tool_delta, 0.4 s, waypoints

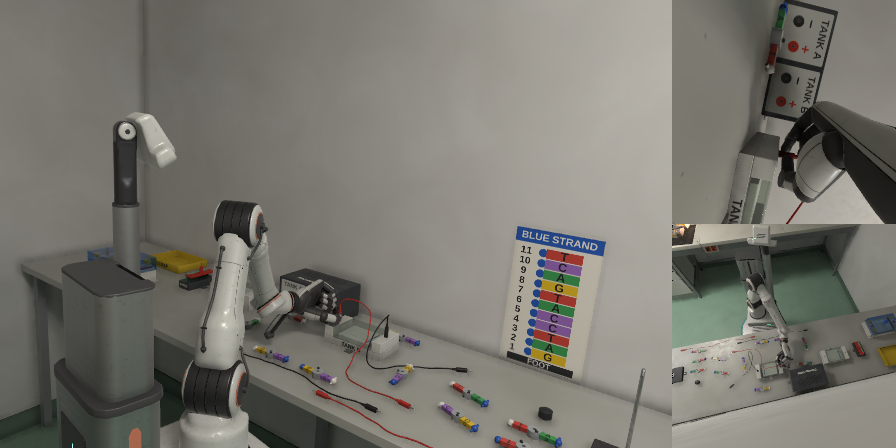R 65 652 1601, 92 39 7, 0 -16 99, 0, tips 17 55 152, 26 79 156, 9 64 89, -14 60 80, -31 59 73. Base. Camera 720, 1 21 98, 100 -7 0

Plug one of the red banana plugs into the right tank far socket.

R501501501t511525485i506473481m500500500r499500500l501500500 B500500500
